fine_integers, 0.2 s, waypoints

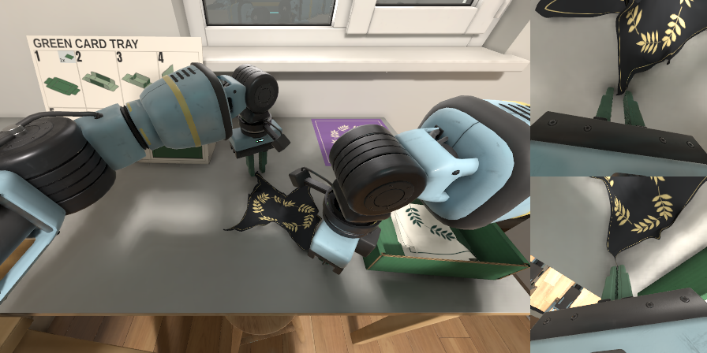R 389 -109 803, 1 0 -100, 82 -57 1, 2. L 619 21 792, 1 0 -100, -43 90 0, 19. Base. Head 0 46. Camera 240 0 1153, 70 0 -72, 0 -100 0
38936,-10917,80278,27800,14533,55,165,61893,2109,79209,-6862,30566,15,1918,0,0,0,-10,7986

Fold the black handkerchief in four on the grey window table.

38974,-10917,80256,27811,14519,46,0,61894,2110,78909,-6864,30577,2,1520,1,-12,-1,-10,7978
